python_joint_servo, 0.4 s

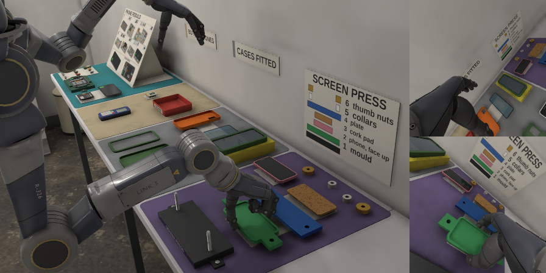R joints -17 6 21 99 1 -67 -5, 489 -206 26, 0 0 -100, 100 1 0, 63, tips 15 9 124, 23 86 125, 6 86 125, -9 40 59, -21 40 53. L joints 45 67 -45 92 56 -95 6, 555 252 312, 0 -1 -100, -95 31 0, 96, tips 15 12 123, 21 -106 124, 4 -106 125, -13 -107 122, -28 -104 102. Torso joints 665. Base. Camera 107 -877 610, 36 82 -44, 89 -44 -9
right.servo_j([-0.293, 0.097, 0.359, 1.724, 0.017, -1.171, -0.090])
right.gripper.move(0.063)
right.move_thumb(0.015, 0.009, 0.124)
right.move_index(0.023, 0.086, 0.125)
right.move_middle(0.006, 0.086, 0.125)
right.move_ring(-0.009, 0.040, 0.059)
right.move_little(-0.021, 0.040, 0.053)
left.servo_j([0.788, 1.167, -0.780, 1.608, 0.979, -1.655, 0.101])
left.gripper.move(0.096)
left.move_thumb(0.015, 0.012, 0.123)
left.move_index(0.021, -0.106, 0.124)
left.move_middle(0.004, -0.106, 0.125)
left.move_ring(-0.013, -0.107, 0.122)
left.move_little(-0.028, -0.104, 0.102)
torso.move(0.665)
base.move(0.000, 0.000, 0.000)

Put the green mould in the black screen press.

right.servo_j([-0.336, 0.017, 0.318, 1.966, -0.012, -1.335, 0.001])
right.gripper.move(0.048)
right.move_thumb(0.017, 0.031, 0.121)
right.move_index(0.023, 0.074, 0.124)
right.move_middle(0.006, 0.076, 0.123)
right.move_ring(-0.010, 0.042, 0.057)
right.move_little(-0.021, 0.041, 0.052)
left.servo_j([0.789, 1.167, -0.780, 1.610, 0.979, -1.656, 0.102])
